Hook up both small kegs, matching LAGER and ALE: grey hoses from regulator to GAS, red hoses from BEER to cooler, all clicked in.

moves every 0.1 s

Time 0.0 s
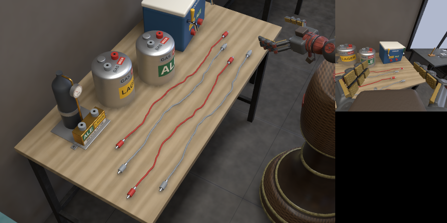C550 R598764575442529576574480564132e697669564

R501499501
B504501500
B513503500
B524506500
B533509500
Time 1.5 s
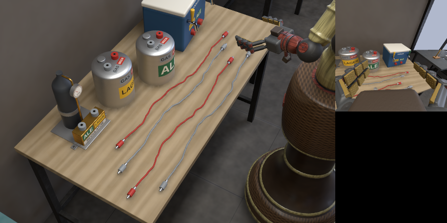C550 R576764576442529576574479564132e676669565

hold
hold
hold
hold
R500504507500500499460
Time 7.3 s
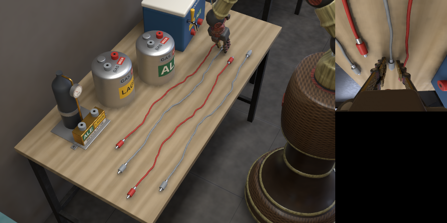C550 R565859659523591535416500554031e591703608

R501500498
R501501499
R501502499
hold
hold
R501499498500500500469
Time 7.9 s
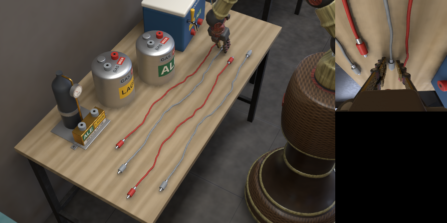C550 R565859659523591535416501554031e591703608

R501498498
R500497498
hold
hold
hold
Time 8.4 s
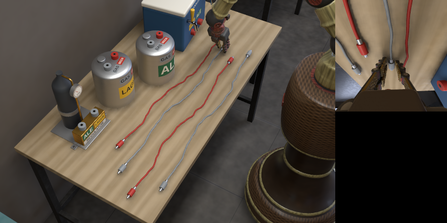C550 R565858659523591535416501554024e591703607

hold
hold
hold
hold
hold
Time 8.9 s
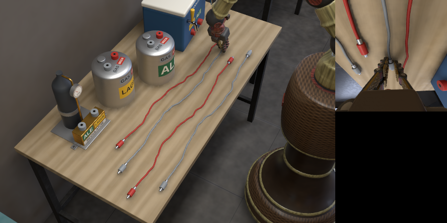C550 R565858659523591535416501554017e591703607

R501490499
R501480499
R501466496501500501500
R500457490502501503500
R498454481504503506500
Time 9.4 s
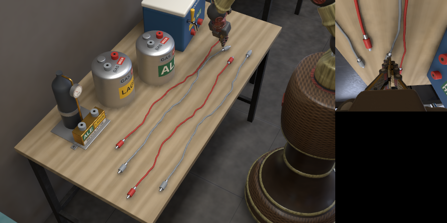C550 R565847657521591536416498554000e596693603

R498470484503503505500
R499488492
hold
hold
hold
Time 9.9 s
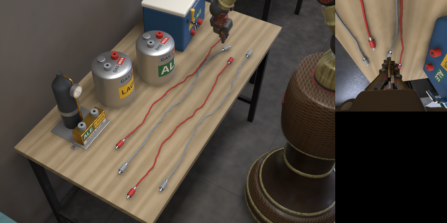C550 R564840653518591538417493556000e600688598

hold
hold
R501501500500503500539
R501504502499507499500
R501505503498512498500
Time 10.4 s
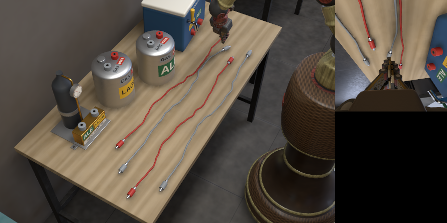C550 R564840653520591537420494560000e599689599

R501506503498516498500
R501506503498518497500
R502506502498518497500
R501508503498513498500
R501510505499506500500
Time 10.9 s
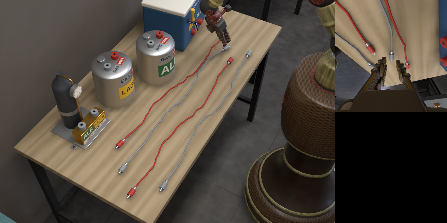C550 R564844655534591526440500580034e594696604

R501507504500502500500
R501501501
hold
hold
hold
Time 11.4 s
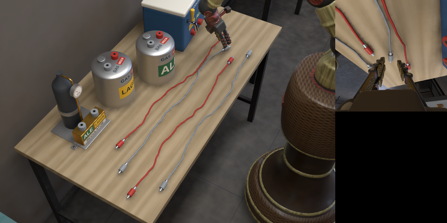C550 R564847656534591525441500581039e593698606

hold
R502504499500500500492
R503510499500501500500
R504515500
R503516501500501500500
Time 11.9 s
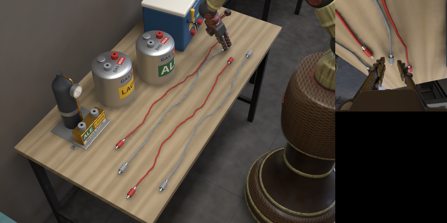C550 R565852656535591524442500582038e591701607

R504516501500501501500
R503514501
R503512500
R503509499
R502504499
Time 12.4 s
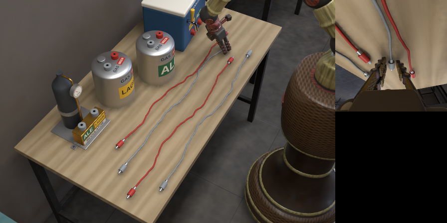C550 R567859657534591524443500582031e589706610

hold
R501499500
hold
R501499499500500500469
hold
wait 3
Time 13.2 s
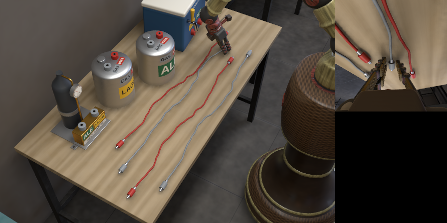C550 R567859657534591524443500582027e589706610

hold
hold
hold
hold
hold
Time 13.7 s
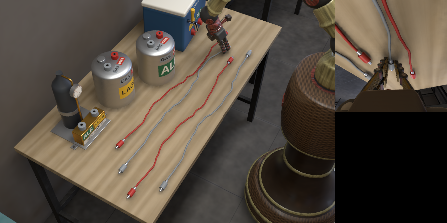C550 R567859657534591524443500582019e589706610

hold
hold
R501497500
R501490500
R501480499
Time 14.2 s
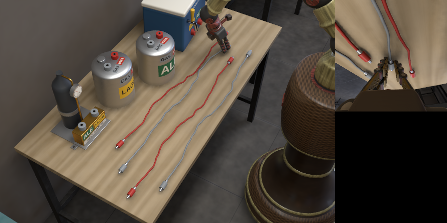C550 R567857657534591524443500582018e590706610

R500466495501501500500
R500457489502501502500
R497451479506503506500
R496451468509504510500
R494456456511506513500
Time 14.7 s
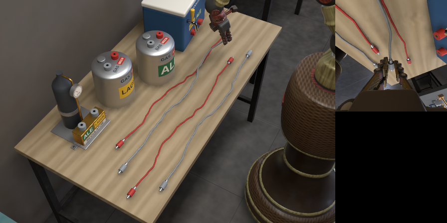C550 R565835647525591532447486584018e599688598

R491463448512507516500
R485468444511507518500
R478469444509507520500
R472470447507507520500
R466472450506507521500
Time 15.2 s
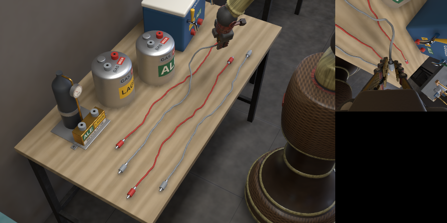C550 R555819619500588547468455583018e613673574

R461473453505506522500
R457473455503506523500e509495474
R455473458501506523500e505497478
R453474460500505523500
R451475461499504523500
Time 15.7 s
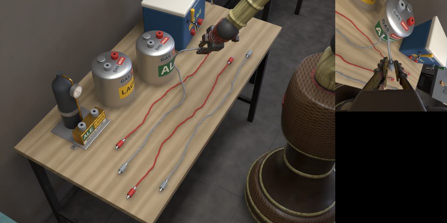C550 R532806596471580553497444583018e619670560

R449475462498503524500
R448476464496503524500
R446477466494502524500
R444478469493502523500
R441479473492501523500
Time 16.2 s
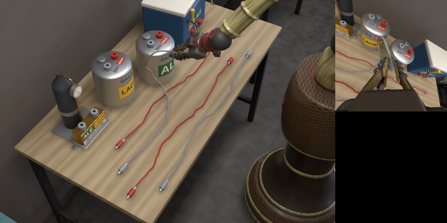C550 R504795578444566549523455586018e618674553

R439481477490500522500
R438483481489499522500
R437485486488499521500
R438488490488498520500e472529502
R441492496488497518500
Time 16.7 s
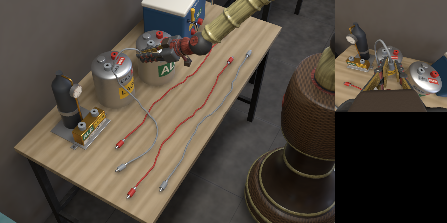C550 R471788568422551537533484593018e608685552

R446497500489497516500
R451499505491498512500
R457501508494498508500
R460504510497499505500
R464506512
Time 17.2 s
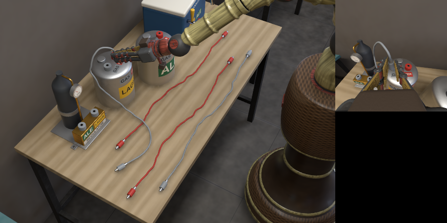C550 R447790570414543529532500595018e595700554

R471505512
R480504510
R490501508
hold
hold
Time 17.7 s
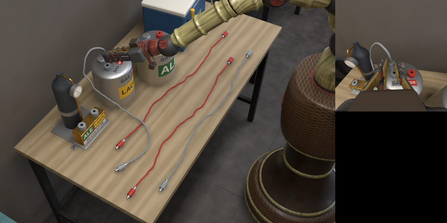C550 R439792573414542529532500595018e588706556

hold
hold
hold
hold
R502498503
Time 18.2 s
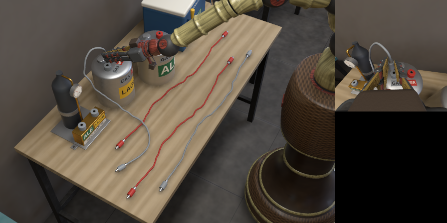C550 R439792573414542529532500595018e588706556

hold
hold
hold
R501503502
R501509504
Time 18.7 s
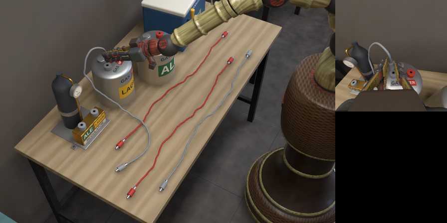C550 R439793574414542529532500595018e588707556

R501513506500500501500
R501512505
R501509503
R501505501
R502504500
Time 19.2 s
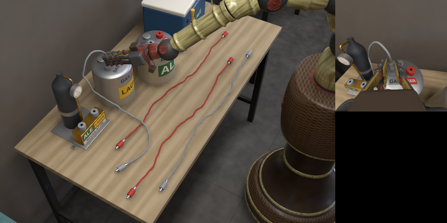C550 R439799575414541529532500595018e587711557

R503506500
R503507501500500499500
R503509501499500497500
hold
R503506501
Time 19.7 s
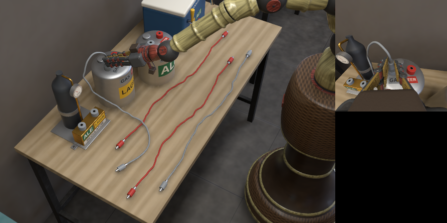C550 R439801575414542529532500595018e586713557

hold
hold
R504509500
R504514500499499497500
R505519500499499496500
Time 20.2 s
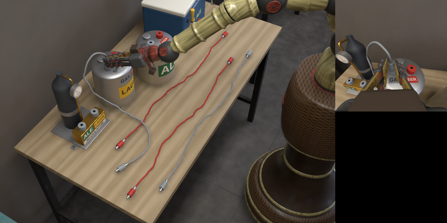C550 R439801575414541529532500595018e586714557

R505524500498500494500
R505529500e487507500
R506533499498500493500
R506534499
hold
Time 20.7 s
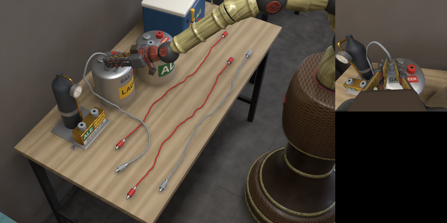C550 R439802575414541530533501595018e584715557

R505529500499499493500
R504524500499499495500
R503515500500499496500
R502507500500499498500
R501501501500499499500
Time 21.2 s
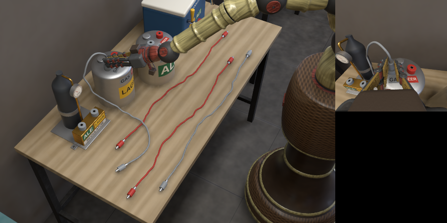C550 R439802575414541529532501595018e585714557

R501497501501500500500
R501496501
R501496500501500501500
hold
hold
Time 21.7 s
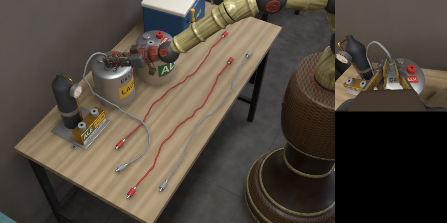C550 R439802575414541529532500595018e586713557

R501500500500500499500
R502505500500500498500
R503511500500500497500
R504517500500499496500
R504522500499499495500
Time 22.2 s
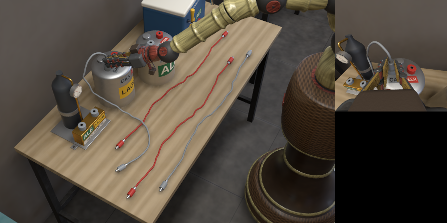C550 R439802575414541529532500595018e585714557

R505527500499499494500
R506533499499499493500
R506537499498499492500
R506538499
hold
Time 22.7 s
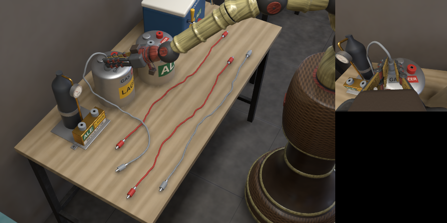C550 R439802575414541529532501595018e584716557

hold
hold
R506532499
R505526500499500494500
R504518500499500496500
R503509500500500498500
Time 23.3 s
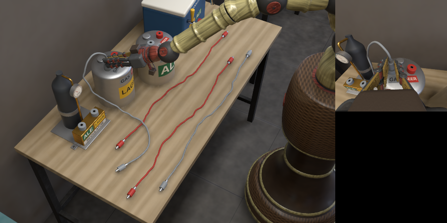C550 R439802576414541529532501595018e585715557

R502503500500499499500
R502499501500499500500
R502498501
hold
hold
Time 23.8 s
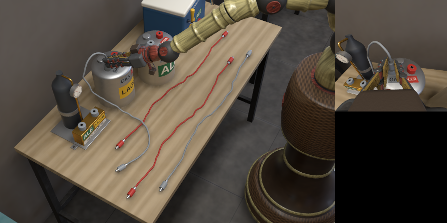C550 R439802576414541528532501595018e586714557

R503496501
hold
hold
hold
R503497501
hold
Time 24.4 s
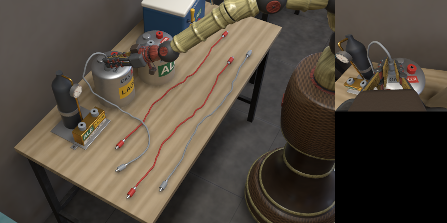C550 R439802576413541528531501595018e587714557

hold
hold
R503497501500500500510
hold
hold
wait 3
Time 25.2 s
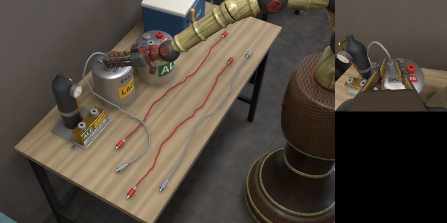C550 R439802576413541528531501595028e587714557

R500498501
R499494501
R498490502501501500500
R498487502
R497486502
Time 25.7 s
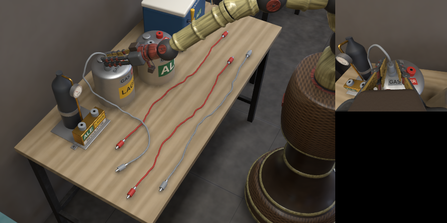C550 R438799576414541529532500595028e586712557

R497486502500500499500
R498487503
R500492502
hold
hold
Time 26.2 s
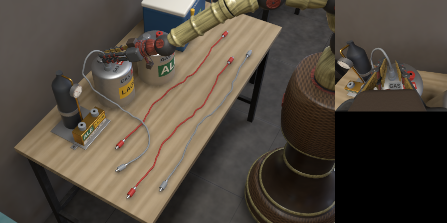C550 R436795577414542529532500595028e586710557

hold
hold
R502497501
R502496500
hold
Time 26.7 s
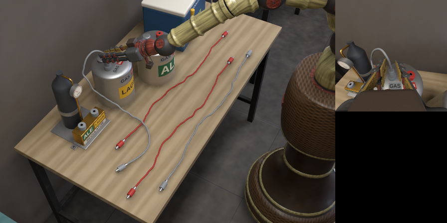C550 R436795576414542529532500595028e586710557

hold
R502498501
hold
R502498501500500500485
hold
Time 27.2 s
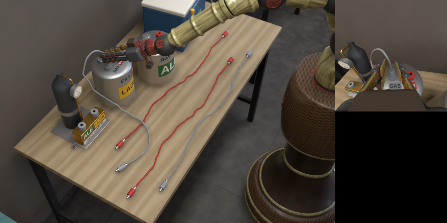C550 R436795576414542529532500595028e586709557

hold
hold
hold
hold
hold
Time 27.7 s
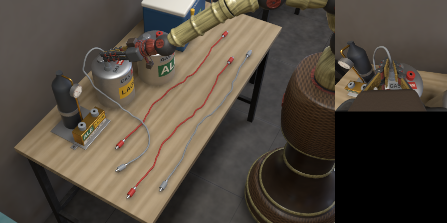C550 R436795576414542529532500595013e586709557

hold
hold
hold
hold
R503502501
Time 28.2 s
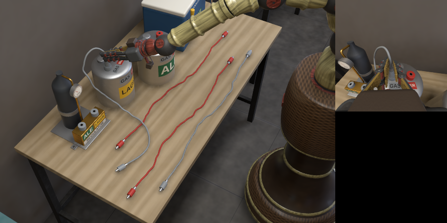C550 R436795576414542529532500595013e586709557

R503507502500500499500
R503510502500500498500
R503512502500500497500
R504517502
R505522503499500496500
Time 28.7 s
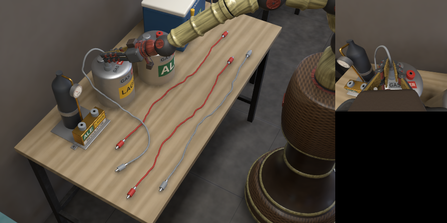C550 R437796576415543529532499595013e585710557

R505527503
R505531504500500495500
R507534504500501494500
R507537504500501493500
R507538504
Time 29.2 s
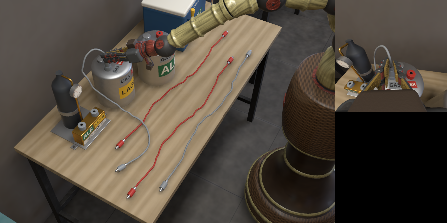C550 R436797576415543530533500595013e583712557

R507538504500500493500
hold
hold
hold
R507532503500500494500
R506525503500500495500
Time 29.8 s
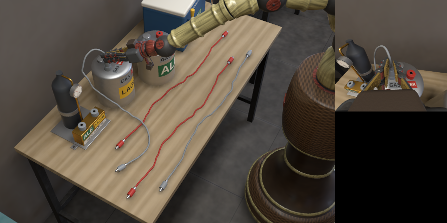C550 R436797576414543529532500595013e584713558

R505516502500500496500
R504506502501500498500
R503499501501500499500
R502494501501500500500
R502493501
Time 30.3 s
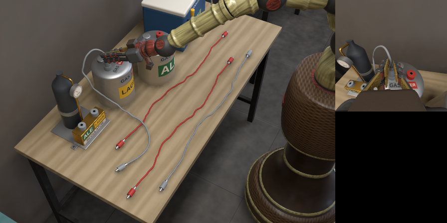C550 R436796576414543529532500595013e586712558

R503493501
hold
hold
hold
hold
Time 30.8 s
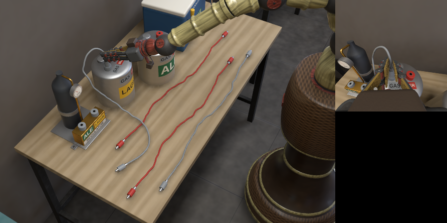C550 R437795576414542529532499595013e586710557

hold
hold
hold
hold
hold
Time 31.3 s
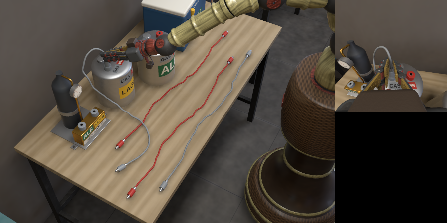C550 R436795576414543529532499595013e586710557

hold
R502498501499500501526
hold
R502498501
hold
